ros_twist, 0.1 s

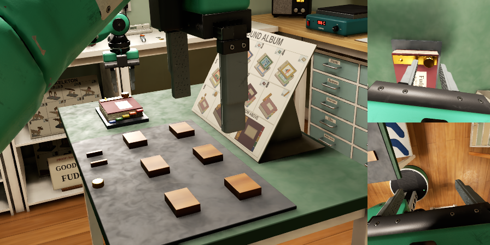R 411 -371 334, 0 0 -100, 0 -100 0, 110. L 575 592 77, 0 0 -100, 98 -17 0, 46. Camera 234 -752 474, 35 86 -36, 92 -40 -6

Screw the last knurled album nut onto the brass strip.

right_twist: {linear: {x: 0.000, y: 0.000, z: 0.000}, angular: {x: 0.00, y: 0.00, z: 0.00}}
right_gripper: {position: 0.110}
left_twist: {linear: {x: -0.063, y: -0.157, z: 0.068}, angular: {x: -0.02, y: 0.00, z: 0.27}}
left_gripper: {position: 0.046}
